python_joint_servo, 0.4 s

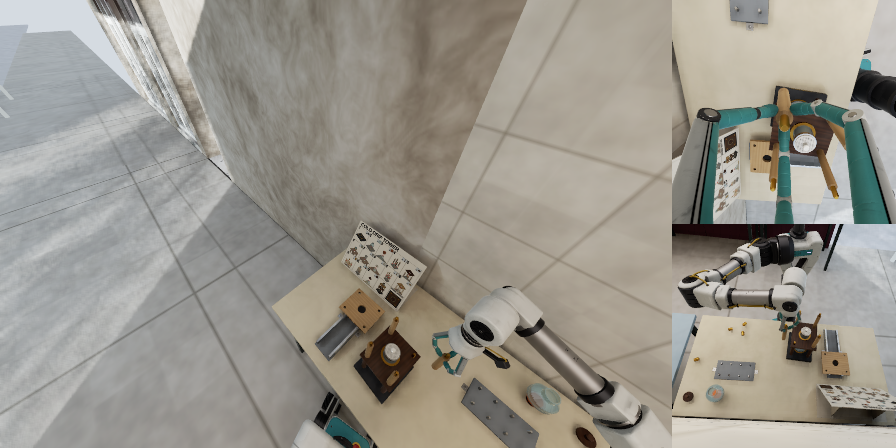R joints 103 51 -81 116 -76 104 108, 394 -160 364, 1 -1 -100, -74 67 -1, 16, tips 0 -15 198, 13 7 199, -12 7 199. Torso joints 402. Base. Camera 61 33 1148, 60 35 -71, 50 -87 -1
arm.servo_j([1.792, 0.898, -1.409, 2.021, -1.324, 1.808, 1.892])
arm.gripper.move(0.016)
arm.move_thumb(0.000, -0.015, 0.198)
arm.move_index(0.013, 0.007, 0.199)
arm.move_middle(-0.012, 0.007, 0.199)
torso.move(0.402)
base.move(0.000, 0.000, 0.000)

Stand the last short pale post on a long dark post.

arm.servo_j([1.788, 0.918, -1.406, 2.025, -1.325, 1.807, 1.876])
arm.gripper.move(0.001)
arm.move_thumb(0.000, 0.000, 0.193)
arm.move_index(-0.007, -0.005, 0.190)
arm.move_middle(0.007, -0.004, 0.190)
base.move(0.002, 0.019, 0.120)
